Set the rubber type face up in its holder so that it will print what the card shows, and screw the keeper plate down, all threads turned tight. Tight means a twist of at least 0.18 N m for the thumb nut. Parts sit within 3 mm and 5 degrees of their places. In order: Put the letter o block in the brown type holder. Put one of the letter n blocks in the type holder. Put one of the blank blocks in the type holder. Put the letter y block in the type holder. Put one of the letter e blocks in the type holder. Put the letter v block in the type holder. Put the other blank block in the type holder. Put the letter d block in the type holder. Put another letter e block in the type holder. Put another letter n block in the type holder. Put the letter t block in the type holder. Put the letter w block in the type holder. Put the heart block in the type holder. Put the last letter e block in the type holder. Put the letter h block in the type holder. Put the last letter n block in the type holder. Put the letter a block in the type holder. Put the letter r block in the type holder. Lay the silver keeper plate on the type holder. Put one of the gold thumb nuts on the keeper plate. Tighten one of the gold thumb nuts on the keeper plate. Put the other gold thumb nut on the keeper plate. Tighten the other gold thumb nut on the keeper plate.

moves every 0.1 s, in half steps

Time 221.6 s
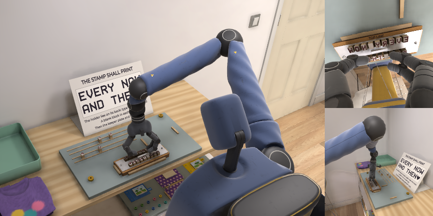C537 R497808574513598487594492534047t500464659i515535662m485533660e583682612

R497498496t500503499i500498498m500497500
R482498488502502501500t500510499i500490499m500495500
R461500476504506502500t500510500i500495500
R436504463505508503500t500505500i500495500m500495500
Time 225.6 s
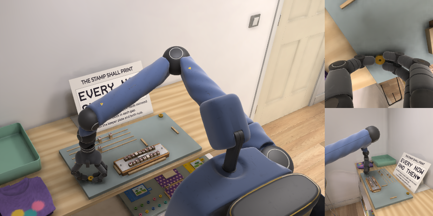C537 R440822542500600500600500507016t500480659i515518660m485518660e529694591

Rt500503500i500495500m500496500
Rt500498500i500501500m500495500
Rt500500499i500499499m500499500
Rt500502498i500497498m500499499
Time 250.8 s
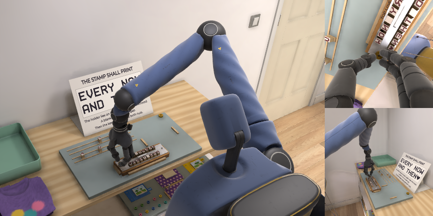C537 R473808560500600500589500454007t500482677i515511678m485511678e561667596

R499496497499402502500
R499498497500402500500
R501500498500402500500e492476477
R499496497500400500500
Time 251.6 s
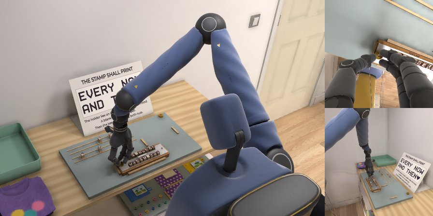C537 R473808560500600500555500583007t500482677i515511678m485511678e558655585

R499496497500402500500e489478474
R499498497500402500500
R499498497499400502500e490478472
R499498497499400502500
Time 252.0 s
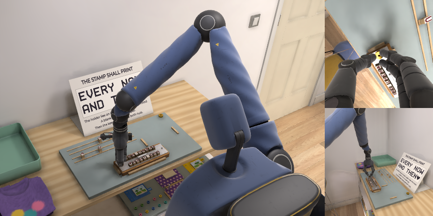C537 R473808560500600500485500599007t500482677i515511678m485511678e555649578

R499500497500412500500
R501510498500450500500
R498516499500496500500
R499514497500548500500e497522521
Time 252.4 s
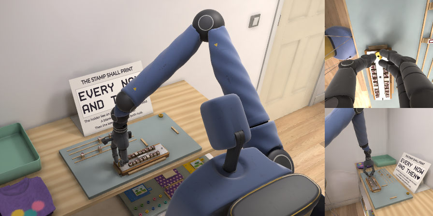C537 R473809561500600500462500592006t500482677i515511678m485509676e554647575

R500512496500584500500m500502503e503530531
R501510494500598500500m500501503e507536541
R501510494498602499500m500500502e508538543
R501512494497602501500m500500502e509540542
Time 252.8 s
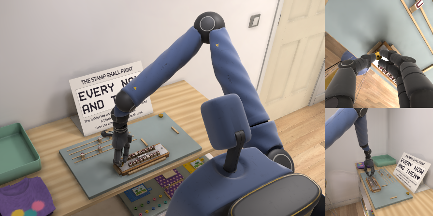C537 R473809561500600500531500595005t500482677i515511678m485509677e555652581

R499512493499602502500e507540541
R498512495500602500500e507542541
R498512495500602500500m500502503e507542538
R496512495499602502500m500503503e508540536
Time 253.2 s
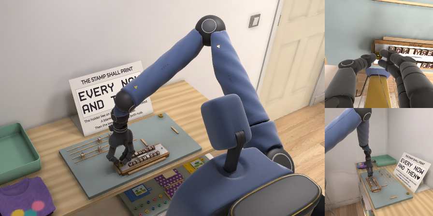C537 R473809560501600500587500550005t500482677i515511678m485508677e558658587

R497512496501602503500m500504503
R497512496502602501500m500505504
R497512496500600500500m500505504e503542531
R496512498500602500500m500506504e504540530
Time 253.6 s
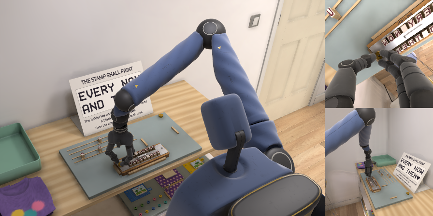C537 R473809560500600499599500489006t500482677i515511678m485509677e560664593

R499512497502602501500i500499501m500507504e503538527
R501514498503602499500i500498501m500507504e502540526
R499514497503602499500m500508504e500540525
R499514497503602499500i500499500e500540525
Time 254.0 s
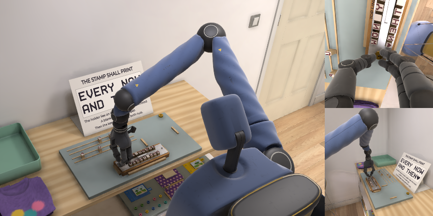C537 R473809560500600499559499419006t500482677i515511679m485509677e561670598

R501512498503602499500i500499499m500509504e500538525
R501512498501602498500i500499498e499538522
R499514497501602498500i500501498e499538522
R499512497503602499500i500501498m500508504e498538520
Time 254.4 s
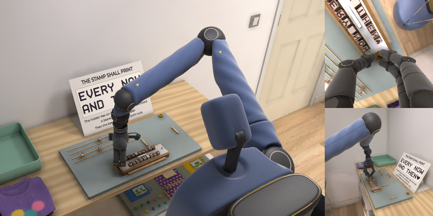C537 R473809560500600499490499401006t500482677i515511677m485509676e562676602

R501512498503602499500m500508504e498536520
R501512498501602498500i500500501m500507504e498536517
R501512498501602498500e498536517
R501512498501602498500i500499501m500506504e498538517
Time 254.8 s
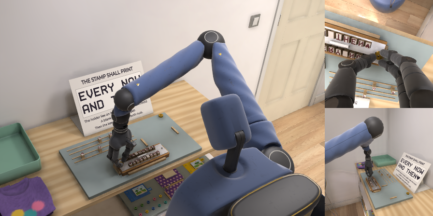C537 R473810560499600500426499433006t500482677i515511678m485509676e563682605

R501512498499602497500e496536516
R501512498499602497500e498538517
R503512499499602497500e497538514
R503512499499602497500e498538515
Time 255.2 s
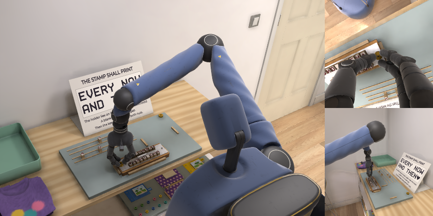C537 R472810560499600500400499500005t500482677i515511678m485508676e564687608

R504512497499602497500t500501499m500508504e497536514
R504512497499594497500e498534512
R504512497499560497500m500508504
R504512497499524497500m500507504
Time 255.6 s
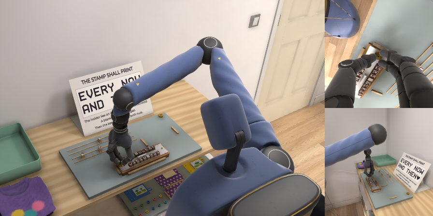C537 R473810560500600500414500551004t500483676i515511678m485509676e564691610

Rt500499501
Rm500506504
R502510496m500505503
R502500496
R502492496500496500500m500504503
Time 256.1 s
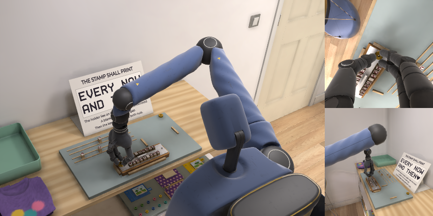C537 R473809560500600500414500551006t500482677i515511678m485510677e563691610

R501492498500462500500
R499494497500424500500m500503503e501482494
R499496497498404499500m500499500
R499496497500400500500m500498499e502478492
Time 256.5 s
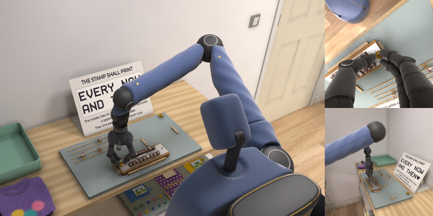C537 R473809560500600500400500498007t500482677i515511678m485512679e563687608

R499498497499402502500
R499498497500402500500e500478491
R501498498500402500500
R499498497500400500500e498476487
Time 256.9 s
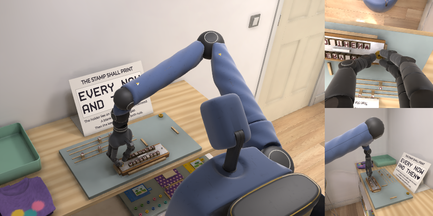C537 R473809560500600500427500432007t500482677i515511678m485511679e563682606

R499498497500400500500
R499496497500402500500e496476486
R500498496500402500500
R499498497500400500500e497476485
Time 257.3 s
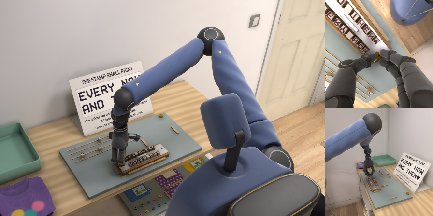C537 R473808560500600500491500400007t500482677i515511678m485511679e563677603

R499498497500400500500
R501498498500400500500e497476485
R499498497499402502500
R501498498500402500500e495476484
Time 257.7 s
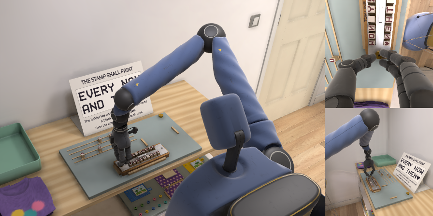C537 R473809560500600499560500420007t500482677i515511678m485511679e562671599

R499498497500402500500
R499498497500402500500e494472478
R499498497499400502500
R499498497499400502500
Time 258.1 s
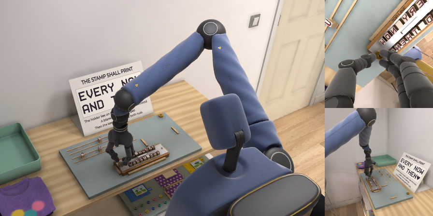C537 R473808560500600500598500481007t500482677i515511678m485511679e561665594

R499498497500402500500e494476481
R501498498500402500500
R499496497500400500500e493472476
R499498497499400502500
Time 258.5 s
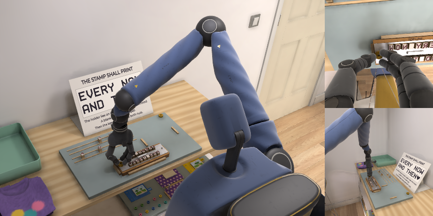C537 R473809560500600500585500552007t500482677i515511678m485511679e559659589

R499496497499402502500e491474475
R501498498500402500500
R498498499502400501500
R497498496499400502500e490478472
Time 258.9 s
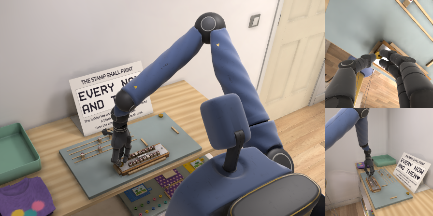C537 R473809560500600500528500596007t500482677i515511678m485511679e557653583

R499498497500402500500
R501496498500402500500
R501498498500404500500
R499506497499434502500e488492484
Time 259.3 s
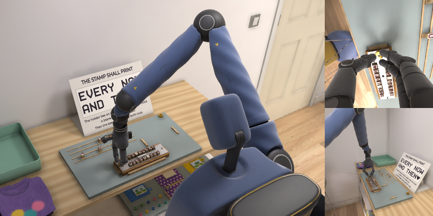C537 R473809560500600500461500592007t500482677i515511678m485511679e555648577

R499518497
R499516497500528500500
R500514496498572499500i500501501
R500514496498596499500i500503503m500502503e506538540
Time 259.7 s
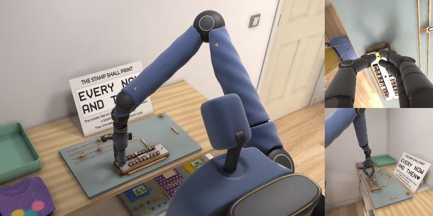C537 R473809561499600500487500599005t500482677i515509677m485510677e555649578

R501514494498602499500e505538537
R501512494498602499500i500505504m500502503
R501514494498602499500i500508504m500503503
R500516496500602500500i500510504m500503503e504542539
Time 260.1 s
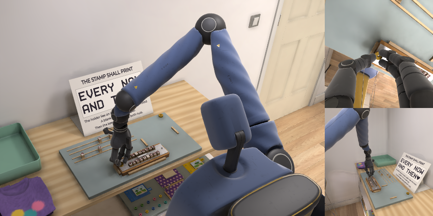C537 R473809561500600500557500582005t500482677i515509678m485510678e557655585

R498516495500602500500e501540535
R498516495500602500500e503544536
R499516497500602500500e507546541
R499518497499602502500e507544538
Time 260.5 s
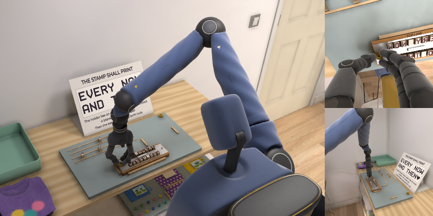C537 R473809560500600500597500523007t500482677i515511679m485511679e559661590

R499518497499600502500e506542535
R502518496500602500500i500499499m500499499e505544532
R500518496500602500500i500499498m500499498e503544531
R499516497500602500500i500499498m500499498e503544531
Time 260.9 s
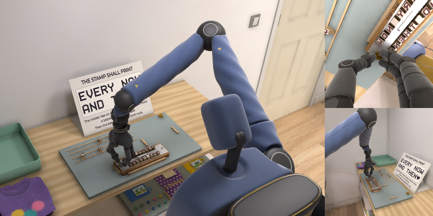C537 R473810560501600499588499452006t500482677i515510676m485510677e560667595

R496514498502602501500e502542529
R496512498502602501500i500501502m500500502e503540527
R498512499502602501500i500499502m500497502e504538525
R498512499502602501500e503538524
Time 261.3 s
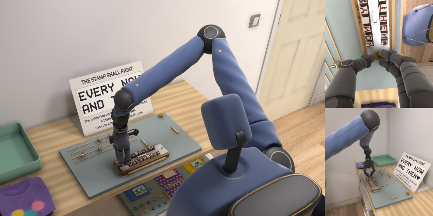C537 R473810560500600499541499409006t500482677i515510677m485510677e562673600

R498514499502602501500e502538522
R499514502503602499500
R499514502503602499500
R501514503503602499500e500540521
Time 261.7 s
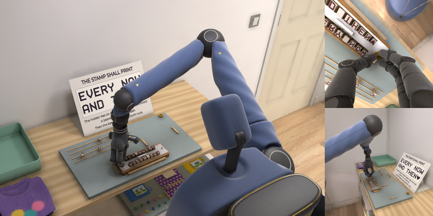C537 R473810560500600499470499405004t500482677i515509677m485508677e562679604

R501514503501602498500e501536519
R502514501501602498500e499536518
R502514501503602499500e498536517
R504514500502602496500e497534514
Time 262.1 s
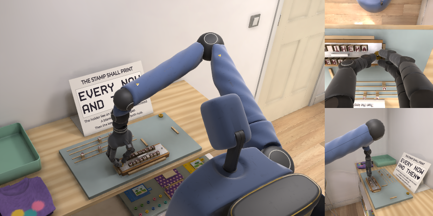C537 R472810560499600499410499457003t500482677i515508677m485507677e563685607

R504514500501602498500e498536515
R504514500501602498500e498538515
R505514498499604497500e497538514
R505514498500602496500e497538514
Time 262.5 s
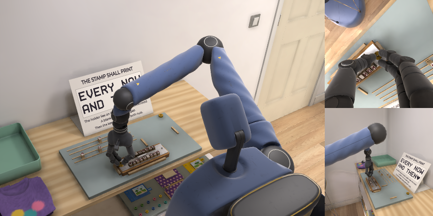C537 R472810560499600500404499529004t500482677i515508677m485508677e564690610

R506514497499576497500e497530510
R505514496499538497500e496522507
hold
hold
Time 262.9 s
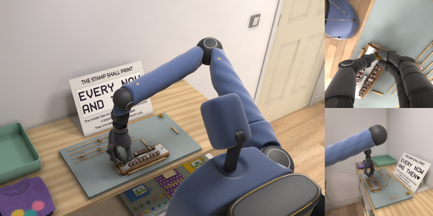C537 R472810561499600500415499552004t500482677i515508677m485508677e564692610

R505512496
R505504496e499496497
R505494496499494497500e500480491
R503494495501462498500i500502501m500503501e500476491
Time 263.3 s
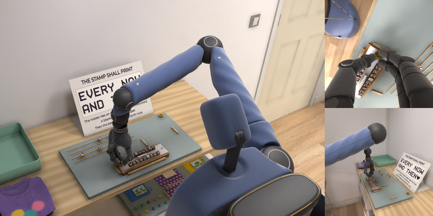C537 R473809560500600500412500547005t500482677i515509678m485508678e564690609

R502496496500426500500m500504501
R499496497500406500500m500503500e500478491
R499498497500402500500m500501500
R499498497500402500500m500499500e500476488
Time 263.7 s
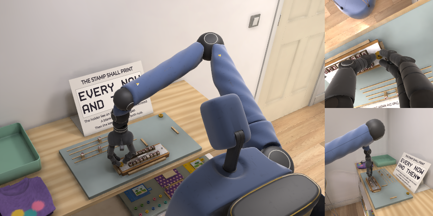C537 R473809560500600500402500481007t500482677i515510678m485511678e563684607

R499498497500402500500m500499500
R501498498500402500500e500476488
R499498497500402500500
R499498497500404500500e498478487
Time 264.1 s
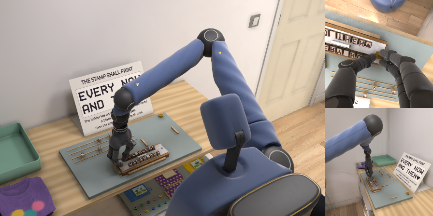C537 R473809560500600500439500421006t500482677i515510678m485511678e563679604

R499498497500404500500
R499496497500402500500e497474485
R501498498500402500500
R499498497500402500500e497476485
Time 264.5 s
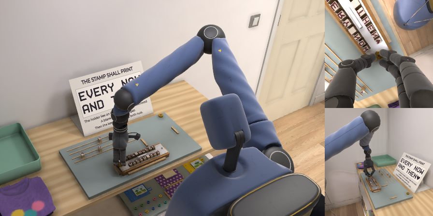C537 R473809560500600500506500400006t500482677i515510678m485511678e562673600

R501498498500402500500
R499498497500402500500e495476484
R499498497500404500500
R499498497499404502500e494476481
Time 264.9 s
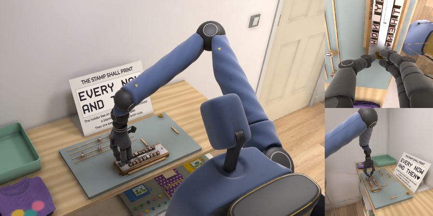C537 R473809560500600500570500429006t500482677i515510678m485511678e561667596

R499498497499404502500
R499504497500426500500
R499516497500466500500
R498516499500518500500
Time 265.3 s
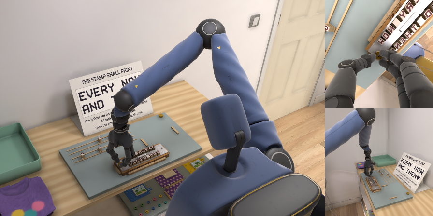C537 R473810560500600500593500463006t500482677i515510677m485511678e559664593

R498514499500564500500e500530521
R498512499500590500500i500502503e503534524
R497512496502598501500i500502503m500499499e507538529
R497510496502600501500i500504503m500498498e505540528
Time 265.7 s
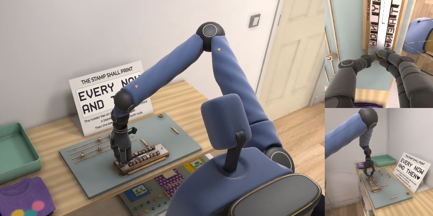C537 R473810560500600500553500415004t500482677i515504675m485512678e560669597

R497510496499602502500i500508504m500496498e506540526
R497508496499602502500t500501499i500513505m500495498e506538526
R499508497500600500500i500515506m500494499e504540525
R499508497500600500500t500502499m500493499e504540523
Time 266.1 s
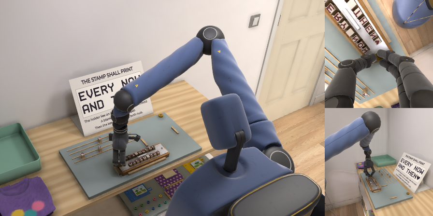C537 R473810560500600500483500401003t500482676i515504674m485511678e561675601

R499508497502600501500e504538523
R499508497502600501500t500500501i500507504m500500499e502538522
R501508498500600500500t500499501i500508504e503536520
R501508498500598500500t500498501i500510505m500503500e504534518
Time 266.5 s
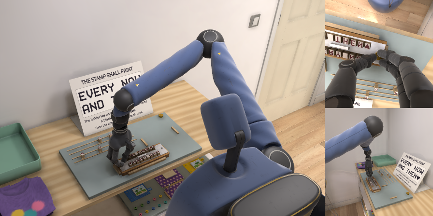C537 R473810560500600500428500430002t500483677i515505674m485510678e562680605

R501508498500594500500i500513505e499516506
R499508497500594500500i500515506e499514506
R499508497501598498500m500499501e498526512
R499508497501600498500e499538518
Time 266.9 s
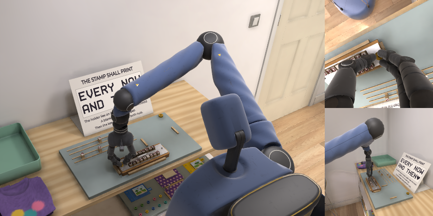C537 R473810560500600499400500501005t500481677i515505674m485512678e563683606

R499508497502600501500e500536516
R499508497502594501500t500501499i500506504m500498499e503532515
R499502497500562500500t500502499i500507504e501518507
R499496497i500509504m500497498
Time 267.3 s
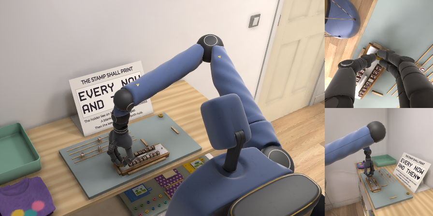C537 R473810560500600499413500550004t500482677i515504674m485512678e563687608

R499482497t500503499i500512505m500496498
R499472497t500502499i500514505m500495498
R499476497t500499500i500506503m500497499
Ri500498500m500501501
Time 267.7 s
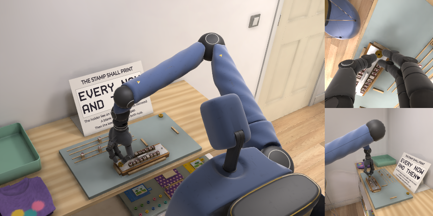C537 R473806560500600499415500552007t500483676i515517680m485507677e565685608

Ri500494499
Ri500494498m500503501
R499498497501494498500t500485499i500514498m500520500
R499498497500460500500t500481492i500522481m500525482
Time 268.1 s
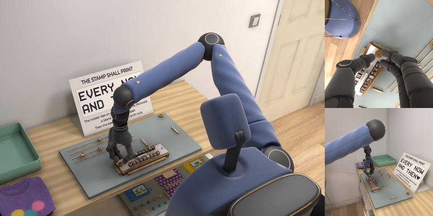C537 R473806560500600500412500548021t500475675i515519677m485518677e564685608

R499498497500424500500t500485485e499484493
R501498498500406500500t500494485i500511487m500511487
R500498496500402500500t500502490i500497496m500497496e498478487
R499498497500402500500t500503496i500494499m500494499
